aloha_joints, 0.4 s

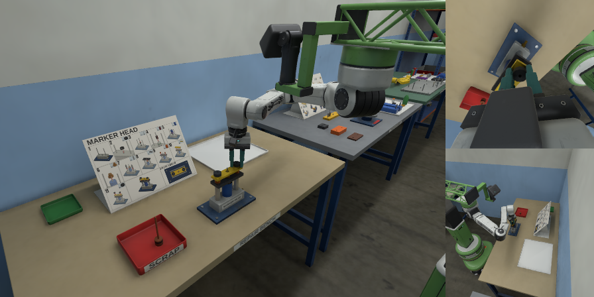R joints 22 80 -98 139 77 -93 154, 617 237 975, 0 0 -100, -59 -81 0, 27. Torso joints 463. Base. Camera -83 773 1484, 74 -50 -45, -56 -83 0
[0.380, 1.391, -1.711, 2.434, 1.348, -1.621, 2.688, 0.29, 0.463, 0.000, 0.000, 0.000]

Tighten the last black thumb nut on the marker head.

[0.380, 1.390, -1.712, 2.432, 1.347, -1.621, 2.687, 0.39, 0.463, 0.000, 0.000, 0.000]
